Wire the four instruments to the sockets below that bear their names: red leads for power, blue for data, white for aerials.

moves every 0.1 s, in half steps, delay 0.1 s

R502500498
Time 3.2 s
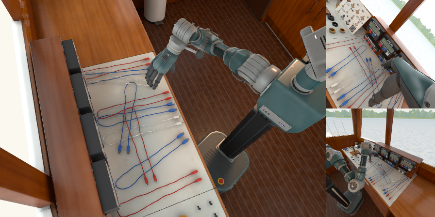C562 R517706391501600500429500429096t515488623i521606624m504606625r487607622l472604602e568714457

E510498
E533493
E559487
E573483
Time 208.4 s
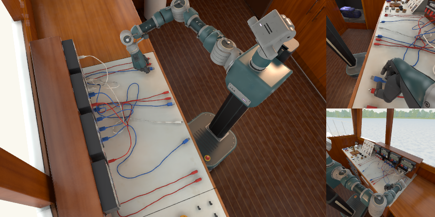C562 R502783464550583525514520403011t517528607i517566608m506543574r490540566l478539559e541710504

R502522499
R503516497
R504510491496500501500
R505504483492500500500
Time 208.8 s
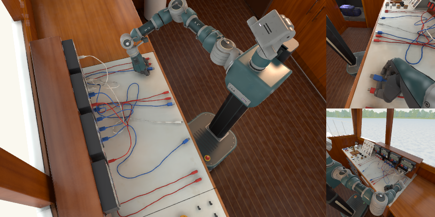C562 R502788464550583525514521403011t517528607i517566608m506543574r490540566l478539559e539710503

R506500479490500499500
R506500479488500499500
R506504479474500495500
R505506483464502495500
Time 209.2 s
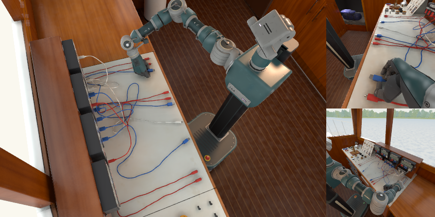C562 R503788459551584518514512402011t517528607i517566608m506543574r490540566l478539559e538710502

R503504490472502497500
R503500497
hold
hold
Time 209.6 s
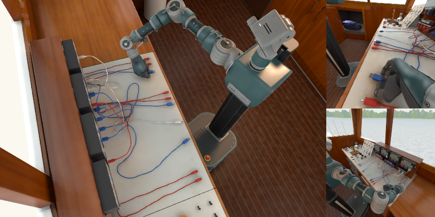C562 R503789457553585504514496401012t517528607i517566608m506543574r490540566l478539559e536710501

hold
R507498498t500505500i501495500
R509500498
R507500498i501495500
Ri500495500
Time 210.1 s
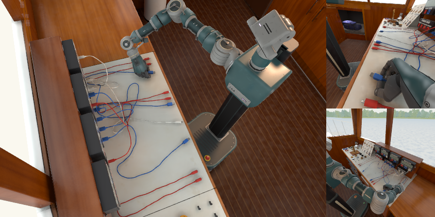C562 R503789457553585504514497401007t517531607i518562608m506543574r490540566l478539559e537710501

Rt500499499i500498499
R504498499t500503498i501495497m500500498r500500498l501500498
Rt501507496i502492495m500500497r500500497
R504494499t501506498i501494497m500500497l501501497
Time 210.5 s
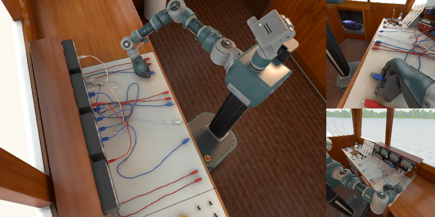C562 R504789457553585504514497401005t518531606i518560608m506543574r490540565l478539559e537710501

R502486499t500504499i500495498m500500497r500500497
R501476498m500500497r500500497l501500498
R498462499m500500497l500500498
R494448498499496502500m500500497r500500497l500500498
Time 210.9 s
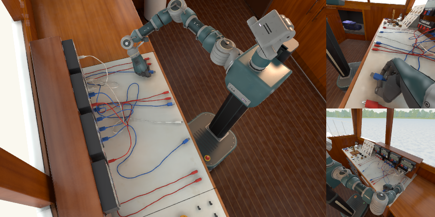C562 R504787457553585504514496401004t518533606i518560608m506544570r490540562l479540556e538710502

R481426493498476516500
R467414485496454530500i501494497m500500497r500501497l500501498e492504492
R461418482496436540500t501505497i502493496m500500497l500501498
R463434482496424540500t501506497i502492496l500501498
